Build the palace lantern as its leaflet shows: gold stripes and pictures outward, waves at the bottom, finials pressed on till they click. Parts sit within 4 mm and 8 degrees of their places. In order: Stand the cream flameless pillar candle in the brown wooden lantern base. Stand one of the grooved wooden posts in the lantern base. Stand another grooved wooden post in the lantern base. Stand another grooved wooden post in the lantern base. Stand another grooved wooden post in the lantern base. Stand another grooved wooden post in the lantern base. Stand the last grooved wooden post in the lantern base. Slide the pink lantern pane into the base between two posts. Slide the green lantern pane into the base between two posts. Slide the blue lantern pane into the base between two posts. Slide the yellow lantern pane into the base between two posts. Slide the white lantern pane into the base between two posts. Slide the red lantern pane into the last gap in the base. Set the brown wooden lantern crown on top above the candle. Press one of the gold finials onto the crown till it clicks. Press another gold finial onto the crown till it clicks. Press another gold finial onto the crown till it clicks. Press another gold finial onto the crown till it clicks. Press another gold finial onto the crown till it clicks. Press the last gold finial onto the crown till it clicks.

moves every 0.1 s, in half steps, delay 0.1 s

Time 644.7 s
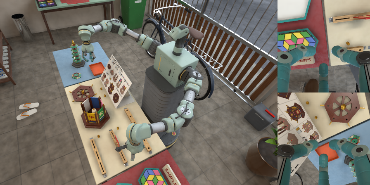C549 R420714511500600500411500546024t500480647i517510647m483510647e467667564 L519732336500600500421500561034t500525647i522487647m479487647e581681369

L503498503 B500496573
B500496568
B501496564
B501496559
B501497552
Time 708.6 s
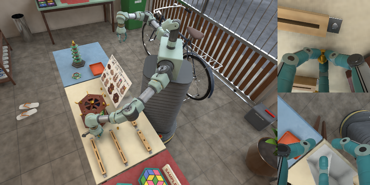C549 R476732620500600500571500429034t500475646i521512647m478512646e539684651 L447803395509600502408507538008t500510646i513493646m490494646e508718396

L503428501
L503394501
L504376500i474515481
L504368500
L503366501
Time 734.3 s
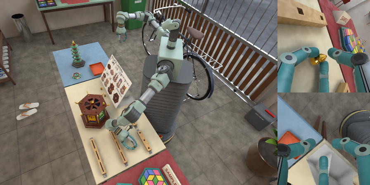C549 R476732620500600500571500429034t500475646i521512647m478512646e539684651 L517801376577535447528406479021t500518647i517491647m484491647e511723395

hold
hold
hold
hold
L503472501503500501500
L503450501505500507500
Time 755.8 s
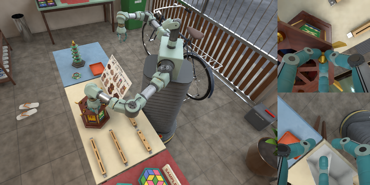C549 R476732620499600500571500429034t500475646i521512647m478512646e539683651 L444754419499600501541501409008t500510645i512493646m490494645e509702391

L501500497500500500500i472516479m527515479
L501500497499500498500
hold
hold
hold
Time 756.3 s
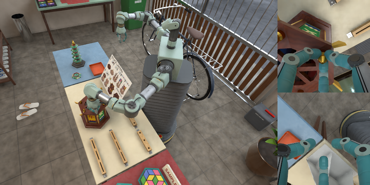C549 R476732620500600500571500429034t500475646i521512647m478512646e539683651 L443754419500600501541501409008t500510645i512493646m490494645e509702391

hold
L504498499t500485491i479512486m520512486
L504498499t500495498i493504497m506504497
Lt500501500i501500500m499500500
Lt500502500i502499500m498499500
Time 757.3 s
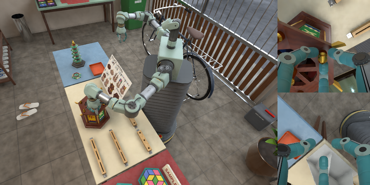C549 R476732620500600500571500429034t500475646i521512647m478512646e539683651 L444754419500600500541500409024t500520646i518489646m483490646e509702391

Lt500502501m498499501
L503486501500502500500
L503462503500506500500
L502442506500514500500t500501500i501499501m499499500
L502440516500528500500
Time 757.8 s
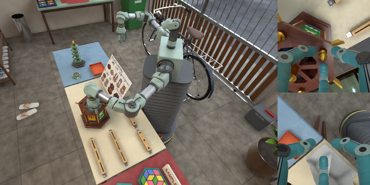C549 R476732620500600500571500429034t500475646i521512647m478512646e539683651 L444750419500600500539500408032t500524647i521488646m479488647e509701391

L503450531500540500500
L502460552500546500500
L503466576500546500500
L502476604500546500500
L503488623500546500500
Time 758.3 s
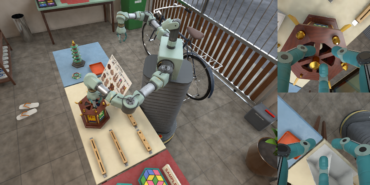C549 R476732620500600500571500429034t500475646i521512647m478512646e539683651 L444741430500600500509500400034t500525647i522487647m478487647e505695394

L503502629500548500500
L503514629500548500500
L504526626500548500500
L504536625500546500500
L504546620500546500500
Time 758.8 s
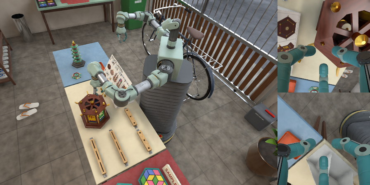C549 R476732620500600500571500429034t500475646i521512647m478512646e539683651 L444743459500600500472500404034t500525647i522487647m478487647e494696406

L503554616500546500500
L505564611500546500500
L504574603500546500500
L503584595502546499500
L503594582502546499500
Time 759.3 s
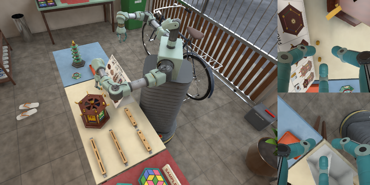C549 R476732620500600500571500429034t500475646i521512647m478512646e539683651 L445758484501600499439500421034t500525647i522487647m478487647e483703423

L502604570503548501500
L502612552501548502500
L504620533501546502500
L504616516501542502500
L502598506501532502500
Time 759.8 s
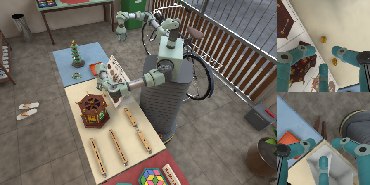C549 R476732620500600500571500429034t500475646i521512647m478512646e539683651 L445783498501600499415500448034t500525647i522487647m478487647e480716437

L502570499501520502500
L502536499
L503512497
hold
hold
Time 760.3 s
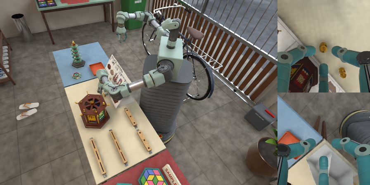C549 R476732620500600500571500429034t500475646i521512647m478512646e539683651 L445795498500600499409500459034t500525647i522487647m478487647e482724439

hold
hold
L501498497
hold
L500498496
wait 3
L502516499
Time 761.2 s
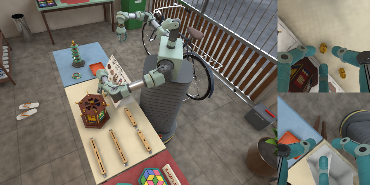C549 R476732620500600500571500429034t500475646i521512647m478512646e539683651 L445795498500600499409500458034t500525647i522487647m478487647e482724439

L504532499t500496500i496503500m504502500
L504540499t500495500i495503500m504503500
L502534499t500495500i495503500m504503500
L502522499t500495500i495503500m504503500
Lt500495500i495503500m505503500
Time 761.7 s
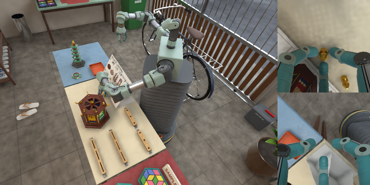C549 R476732620500600500571500429034t500475646i521512647m478512646e539683651 L445802498500600499409500458024t500520647i517490647m482490647e483727440

Lt500495500i495503500
Lt500495500i494503499m505503500
Lt500495500i495503499m505503500
Lt500497500i499501500m503501500
Lt500491495i487507493m512507493
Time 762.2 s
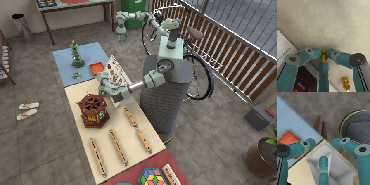C549 R476732620500600500571500429034t500475646i521512647m478512646e539683651 L445803498500600499409500458012t500514647i512493647m487493648e483728441

Lt500483489i477513483m523513483
Lt500485491i479512486m520512486
Lt500488494i483510489m516509490
Lt500486493i481511488m518510488
Lt500486492i480511486m519511487
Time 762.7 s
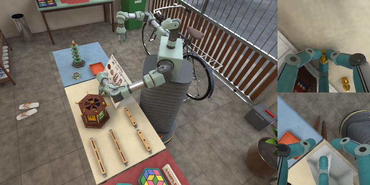C549 R476732620500600500571500429034t500475646i521512647m478512646e539683651 L445803498500600499409500458009t500512646i511494646m488493646e483728441

hold
L501492497i480511487
L501464497
L502430495
L500398489
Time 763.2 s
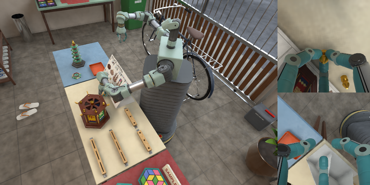C549 R476732620500600500571500429034t500475646i521512647m478512646e539683651 L445800498500600499409500458009t500512646i510494646m488494646e483727440

L501382480
L501374470t500485492i479511486m520511486
L502374461t500483490i477513483m523513484
L503378450t500481488i474514480m525514481
L501384440t500479487i472515478m527516479e510438452
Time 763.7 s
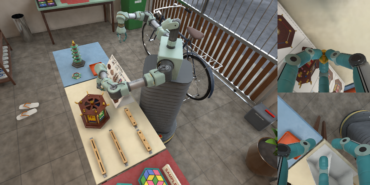C549 R476732620500600500571500429034t500475646i521512647m478512646e539683651 L445774492499600499409499458009t500512646i510494646m489494646e481712433

L501392429501500497500m528516478e516442447
L502400418t500478486i471516477m528516477
L500408408
L501420399
L503438399
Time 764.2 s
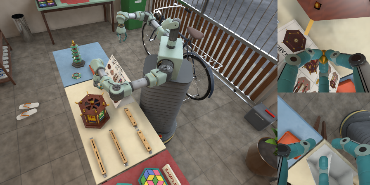C549 R476732620500600500571500429034t500475646i521512647m478512646e539683651 L445751475500600500409500458008t500512645i510494646m489494646e485697419

L502456403i471516476m529517477
L502478425
L500494449
L502506471
L502510482
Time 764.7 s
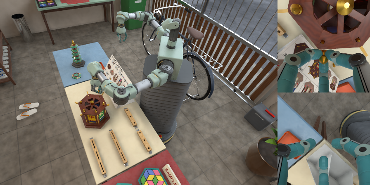C549 R476732620500600500571500429034t500475646i521512647m478512646e539683651 L444744458501600500409501458008t500512645i510494646m489494646e493691407

L503518490
L502524495
hold
L502508499
hold
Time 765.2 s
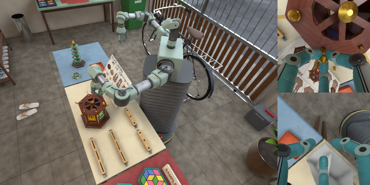C549 R476732620500600500571500429034t500475646i521512647m478512646e539683651 L444748456501600500409501458008t500512645i510494646m489494646e494694406

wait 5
L503498501
hold
hold
hold
hold
L504502499
L504506499
L506510498
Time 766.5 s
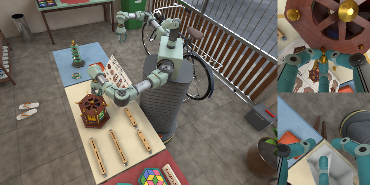C549 R476732620500600500571500429034t500475646i521512647m478512646e539683651 L444749456501600500409501458008t500512645i510494646m489494646e494694406

L504510500
L504512500
L502512499
L502512499
L502510499
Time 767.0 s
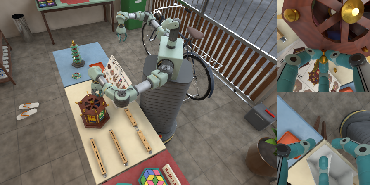C549 R476732620500600500571500429034t500475646i521512647m478512646e539683651 L445752456501600500409501458008t500512645i510494646m489494646e494696406

L502510499
L502510499
L502512499
L504516499i470516476m529517475
L504522499
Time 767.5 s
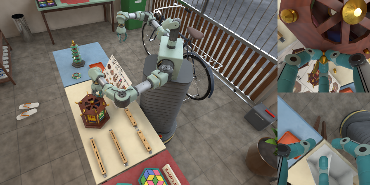C549 R476732620500600500571500429034t500475646i521512647m478512646e539683651 L445754456500600500409500458008t500511645i510494646m489494646e494697406

L502526499
L501526497
L501500497500500500500t500478486i471517476m529517477
hold
hold
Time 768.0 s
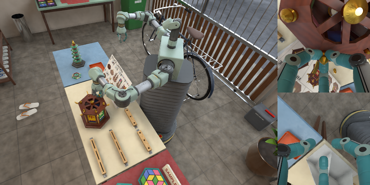C549 R476732620500600500571500429034t500475646i521512647m478512646e539683651 L445754456500600500409500458008t500511645i510495645m489494645e494697406

hold
hold
hold
L504498499500502500500t500483490i477513484m523513484
Lt500494497i491505496m509505496
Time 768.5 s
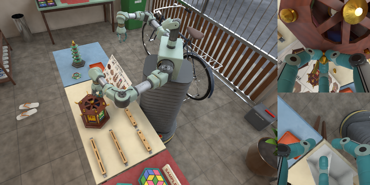C549 R476732620500600500571500429034t500475646i521512647m478512646e539683651 L445754456500600500409500458008t500511645i510495645m489494645e494697405

Lt500501500i501500500m499500500
Lt500502500i502499500m499499500
Lt500503499i502498499m498498499
Lt500503499i503498499m497498499
L502498499t500509500i509495500m493495500
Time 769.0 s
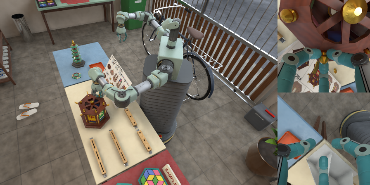C549 R476732620500600500571500429034t500475646i521512647m478512646e539683651 L445754456500600500409500459014t500515645i512493645m486492646e494697405

Lt500508501i510494501m492495501
Li507496501m495497501
L502490499t500502501i502498501
L503468501
L501448504t500502501i500500501
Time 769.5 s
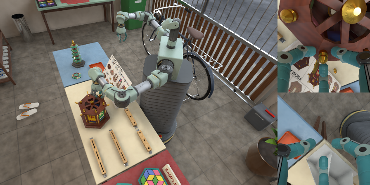C549 R476732620500600500571500429034t500475646i521512647m478512646e539683651 L445753456500600500409500459032t500524646i521488646m479488646e494697405

L501446508i501500500m499500500
L500458517
L497470531
L493478550
L487486580
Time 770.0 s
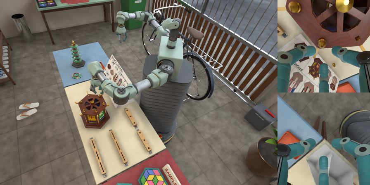C549 R476732620500600500571500429034t500475646i521512647m478512646e539683651 L444744460500600500409500459034t500525647i522488646m478488646e493692407

L483496602
L480512618
L481526620
L482540618
L482552613
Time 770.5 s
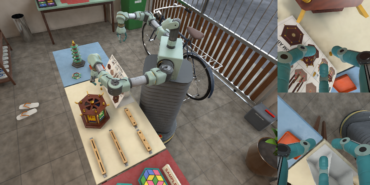C549 R476732620500600500571500429034t500475646i521512647m478512646e539683651 L440746484500600500409500459034t500525647i522488646m478488646e482692425

L484562606
L484572600
L484582589
L488592581
L489602568
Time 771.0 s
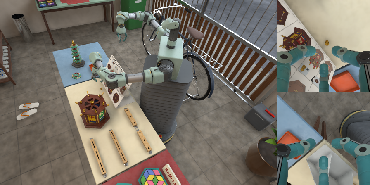C549 R476732620500600500571500429034t500475646i521512647m478512646e539683651 L435762508501600500409501459034t500525647i522488646m478488646e475701447

L493608556
L494614541
L497612527
L499596513
L502572506
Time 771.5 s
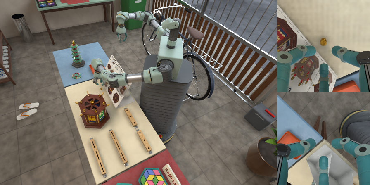C549 R476732620500600500571500429034t500475646i521512647m478512646e539683651 L434788519501600500409501459034t500525647i522488646m478488646e476716463

L503538501
hold
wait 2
L503498497
hold
L502498495
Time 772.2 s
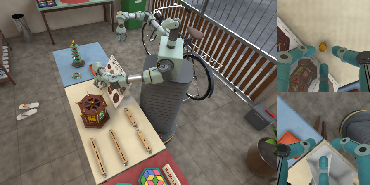C549 R476732620500600500571500429034t500475646i521512647m478512646e539683651 L434795520500600500409500459034t500525647i522488646m478488646e478722466

hold
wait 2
L505516496
L505532496t500495500i497502500m503501500
L505542496i496502500m504502500
L504536499t500495500i496502500
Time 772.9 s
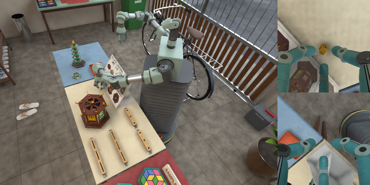C549 R476732620500600500571500429034t500475646i521512647m478512646e539683651 L434798519500600500409500459033t500524647i521488646m479488646e479724466

Lt500495500i496502500m504502500
L504508499t500495500i496502500m504502500
Lt500495500i496502500m504502500
Lt500495500i496503500m504502500
Lt500495500i496503500m504502500
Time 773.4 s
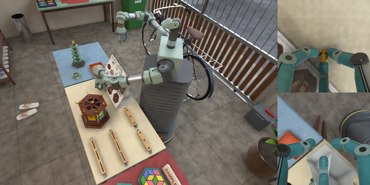C549 R476732620500600500571500429034t500475646i521512647m478512646e539683651 L434803519500600500409500459020t500517647i516491647m484491646e480727467

Lt500495500i496503500m504502500
Lt500499500i499500500m502501500
Lt500490495i488507493m511507494
L501496497t500482489i478513484m521513485
Lt500480487i475514482m524514482
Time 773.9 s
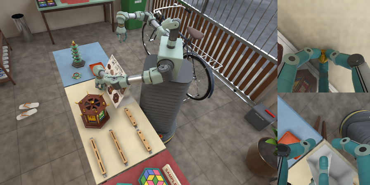C549 R476732620500600500571500429034t500475646i521512647m478512646e539683651 L434803519500600500409500459010t500511647i512493646m488493646e480727467

Lt500482489i477513484m522513484
Lt500481489i476514483m524513483
L504496499t500480488i474515481m525514481
Lm526514481
L503478497
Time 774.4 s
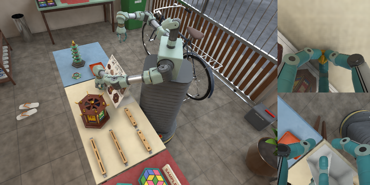C549 R476732620500600500571500429034t500475646i521512647m478512646e539683651 L434803519500600500409500459008t500510646i511494646m488493646e480726467

L502448495e491480493
L500412489
L500388483
L500376470
L498376460
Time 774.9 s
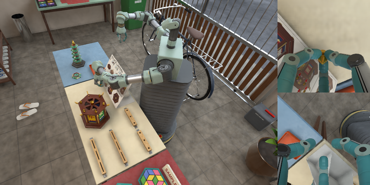C549 R476732620500600500571500429034t500475646i521512647m478512646e539683651 L433787517499600500409500459008t500510646i512494646m489493646e477720463

L496380448
L494386438
L492392426
L490398416
L489406408
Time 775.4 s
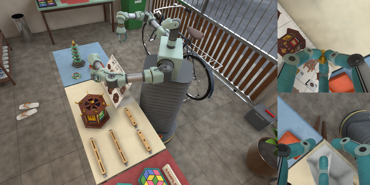C549 R476732620500600500571500429034t500475646i521512647m478512646e539683651 L431761504500600500409500459008t500510646i512494646m489493646e475703449

L489416402
L486426394
L486436388
L483448380
L484462376
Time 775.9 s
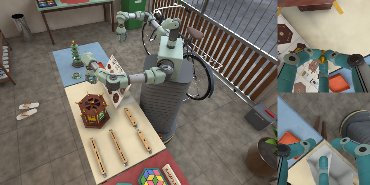C549 R476732620500600500571500429034t500475646i521512647m478512646e539683651 L428746484500600500409500459008t500510646i512494646m489493646e479691433

L485478384
L487494402e516502464
L491508429
L495518453
L498526473
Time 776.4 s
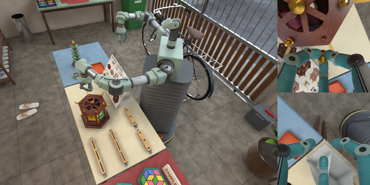C549 R476732620500600500571500429034t500475646i521512647m478512646e539683651 L424742459500600500409500459008t500510646i512494646m489493646e484688421

L501532487
L502528495
L504518499
hold
hold
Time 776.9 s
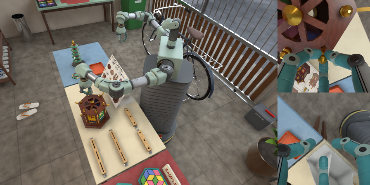C549 R476732620500600500571500429034t500475646i521512647m478512646e539683651 L424748457500600500409500459008t500510646i512494646m489493646e485692420

hold
Lt500481488i474513481m526513481
hold
hold
L503498501
Lt500480488i473514481
Li473514480m527514480
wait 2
L504500499
L501504497
L500508496
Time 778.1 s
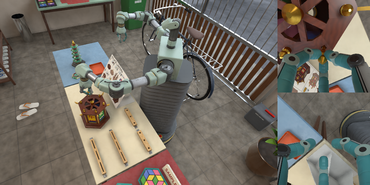C549 R476732620500600500571500429034t500475646i521512647m478512646e539683651 L424748457500600500409500459008t500510646i511493646m489493646e485692420

L499510496
L499512498
L502512499
L502510499
L504510499
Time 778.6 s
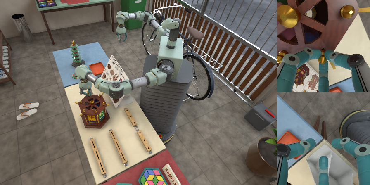C549 R476732620500600500571500429034t500475646i521512647m478512646e539683651 L423751457500600500409500459008t500510646i511493646m489493646e484693420

L504510499
L504512499
L502512499
L502512499t500481488i474514481m527513480
L502516499
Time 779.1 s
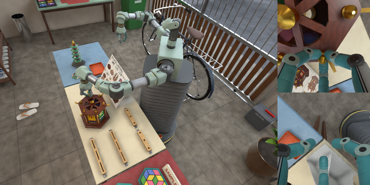C549 R476732620500600500571500429034t500475646i521512647m478512646e539683651 L423753457500600500409500459008t500510646i511493645m489493645e485695420

L503522497
L503526497t500480487i472514479m528514479
L503526497
L501500497500500500500t500478485i471516477m527516479
hold
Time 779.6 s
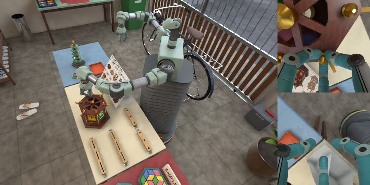C549 R477732620499600500571500429034t500475646i521512647m478512646e539683651 L423754457499600501409499459007t500510645i511494645m489494644e484695420

L500500496
hold
hold
hold
L504500499
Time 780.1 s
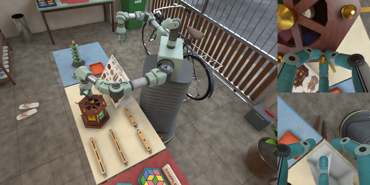C549 R476732620500600500571500429034t500475646i521512647m478512646e539683651 L423754457499600501409500459007t500510645i511494645m489494645e485695420

L504500499497500499500t500488494i484509491m515509491
L504498499t500499500i499500500m501500500
L504498499t500501500i501499500m499499500
Lt500502500i502499500m498499500
Lt500504499i503499499m498499499
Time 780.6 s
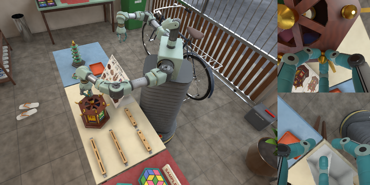C549 R476732620500600500571500429034t500475646i521512647m478512646e539683651 L423754457500600500409500459011t500511646i513493646m487493646e484695420

Lt500510500i507496500m494496500
Lt500513500i509495500m491494500
Lt500509501i505496501m493496501
L502494499t500503501i502498501m497498501
L502474499m500500501
